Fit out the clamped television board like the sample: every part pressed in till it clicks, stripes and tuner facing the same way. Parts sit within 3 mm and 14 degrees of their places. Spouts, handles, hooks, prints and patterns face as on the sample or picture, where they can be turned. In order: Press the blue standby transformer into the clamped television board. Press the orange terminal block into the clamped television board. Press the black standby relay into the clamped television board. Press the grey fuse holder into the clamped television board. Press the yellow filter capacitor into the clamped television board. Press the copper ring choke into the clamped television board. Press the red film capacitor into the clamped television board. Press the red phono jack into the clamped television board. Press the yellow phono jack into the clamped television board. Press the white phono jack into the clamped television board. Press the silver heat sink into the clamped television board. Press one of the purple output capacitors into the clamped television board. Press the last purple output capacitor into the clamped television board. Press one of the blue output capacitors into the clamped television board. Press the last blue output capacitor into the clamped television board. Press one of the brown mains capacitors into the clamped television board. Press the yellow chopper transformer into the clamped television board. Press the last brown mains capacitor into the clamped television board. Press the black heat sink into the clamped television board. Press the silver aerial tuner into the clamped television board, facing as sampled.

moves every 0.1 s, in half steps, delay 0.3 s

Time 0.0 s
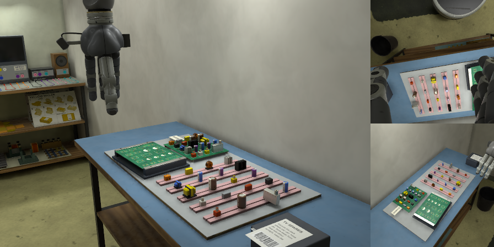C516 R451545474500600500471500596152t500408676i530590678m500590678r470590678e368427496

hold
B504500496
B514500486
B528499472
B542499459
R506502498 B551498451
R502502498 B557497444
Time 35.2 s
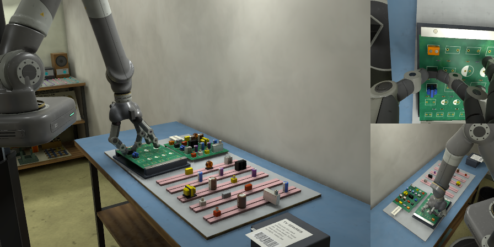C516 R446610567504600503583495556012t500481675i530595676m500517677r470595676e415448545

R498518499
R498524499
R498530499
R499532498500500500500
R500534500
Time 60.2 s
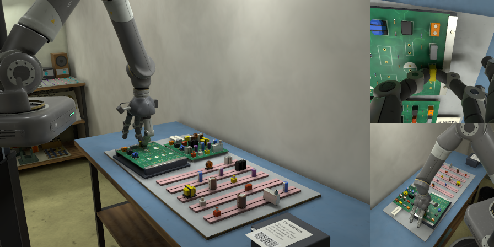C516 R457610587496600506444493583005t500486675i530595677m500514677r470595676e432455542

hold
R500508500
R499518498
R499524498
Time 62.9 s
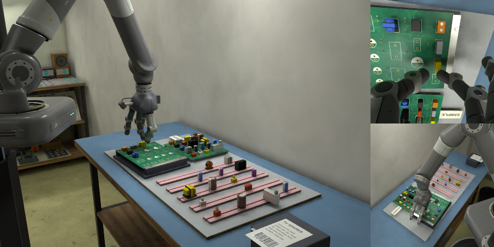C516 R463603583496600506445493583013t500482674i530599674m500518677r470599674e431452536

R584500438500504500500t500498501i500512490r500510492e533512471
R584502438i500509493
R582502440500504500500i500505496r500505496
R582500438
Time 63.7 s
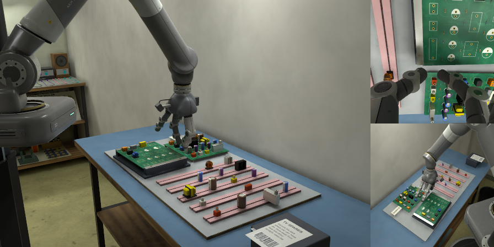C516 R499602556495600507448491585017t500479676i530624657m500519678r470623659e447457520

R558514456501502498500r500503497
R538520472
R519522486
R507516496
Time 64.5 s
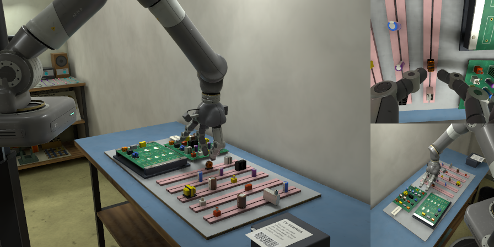C516 R517607543496600508450491586017t500479676i530624657m500519678r470622659e457466513

R501510502t500497500m500504500
R502518501500498500500
R502524501t500497500m500503500
R500524500
R498520501
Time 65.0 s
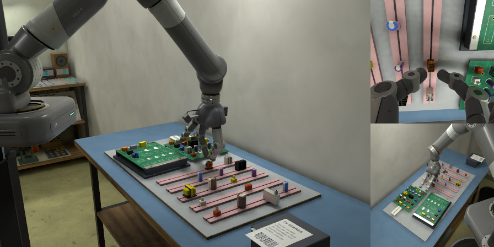C516 R517609543496600508450491586020t500477676i530624657m500521678r470622659e458468513

R498514501
R500510500
hold
hold
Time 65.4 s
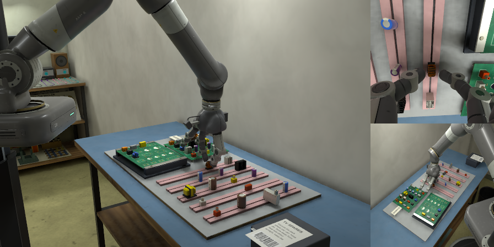C516 R517613543496600508449491586024t500475676i530624657m500523678r470622659e460470513

hold
Rt500505500m500495500r500502498
hold
Rt500505500m500495500
Rt500505500m500495500
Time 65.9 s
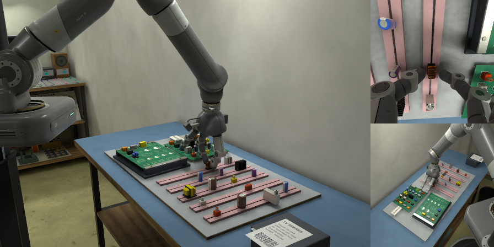C516 R517614543496600508449491586023t500476676i530624657m500522678r470622659e460471513

Rt500505500m500495500
Rt500505500m500495500
Rt500508497i500498502m500487495r500502498
Rt500516492i500493506m500474487r500498501
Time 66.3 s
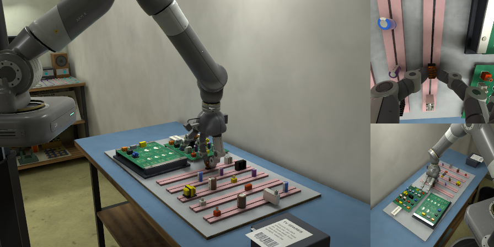C516 R517614543496600508449491586012t500481676i530624657m500516679r470621660e460471513

R500502500t500524488m500464479r500495504
Rt500523488i500492506r500493505
R500498500t500523489i500492506m500464480r500495504
R500496500i500492506r500497502
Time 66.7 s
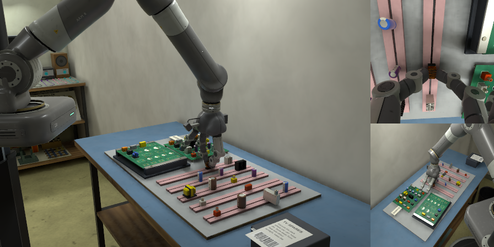C516 R517614543496600508449491586008t500484675i530619662m500515678r470616665e460471513

R500488500i500492505r500499500e493492506
R500474500i500492505
R492456507500498500500i500492505r500501499
R478438519501498502500i500492504
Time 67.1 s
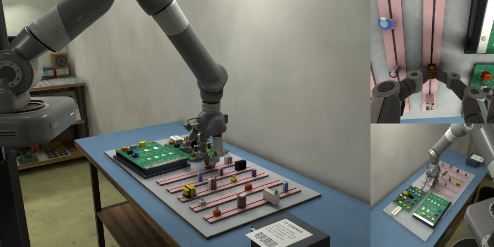C516 R517613543496600508449491586008t500484675i530610669m500515678r470607671e460470514

R461438537
R441456555501498502500
R431478569i500495502
R425492572501498502500
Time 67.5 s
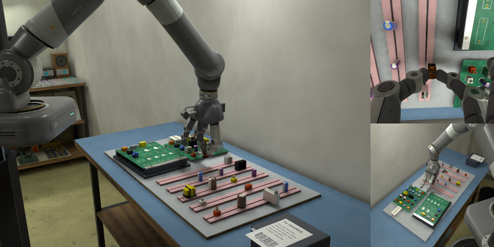C516 R513602547496600508449491585008t500484675i530599674m500515678r470603674e452462515

R423500573502498501500
R425500570502498501500
R425500570
R425500572501496502500
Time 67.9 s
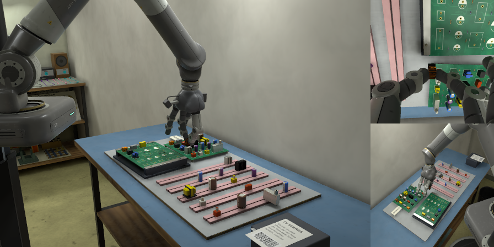C516 R496599563495599509447490584008t500484675i530595676m500515678r470603674e445456521

R425500572502496501500e468490539
R423500571e468492539
R428502567
R438510558501498502500
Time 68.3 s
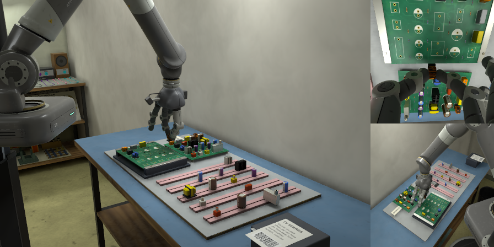C516 R480599579494599510446489583008t500484675i530595676m500515678r470603674e438454529

R455516545
R474520524502498499500
R488520510
R496514501
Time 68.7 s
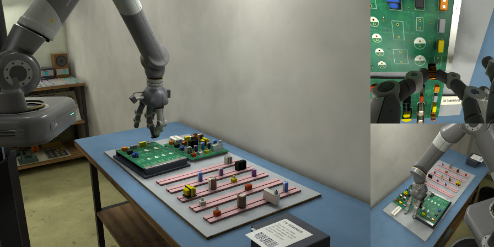C516 R466601592493599510445488583008t500484675i530595676m500515678r470603674e434454537

R500508500
hold
hold
hold
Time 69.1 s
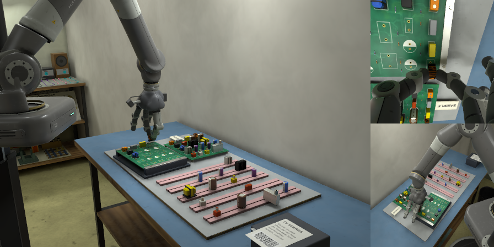C516 R465604593494599510445488582008t500484675i530595676m500515678r470603674e435455539

R500508500495502497500
R499516502493502496500
R499514502
R500508500
R501506498499500498500
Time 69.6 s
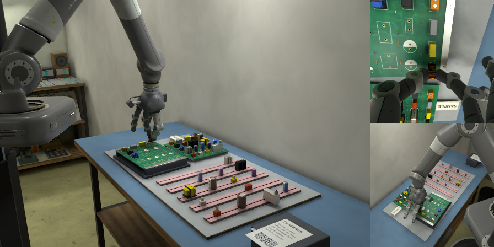C516 R465606593495600508445490583008t500484675i530595676m500515678r470603674e434456542

R500506500
hold
R502502499
hold
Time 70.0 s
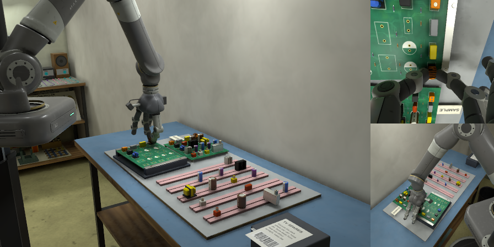C516 R465608593496600507445492583008t500484675i530595676m500515678r470603674e435457543

R500500500
R500502500
R500510500
R499518498
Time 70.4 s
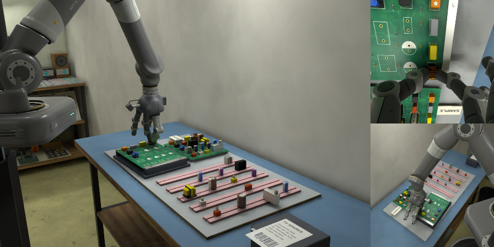C516 R465608593496600507445492583008t500484675i530595676m500515678r470603674e435457543

R499524498
R499532498
R498534499
R498534499
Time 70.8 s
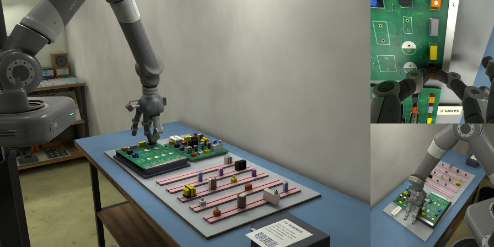C516 R465609593497600507445492583007t500485675i530595676m500515677r470603674e435458543

hold
R498530501
R498516501
R499504502
R499502502
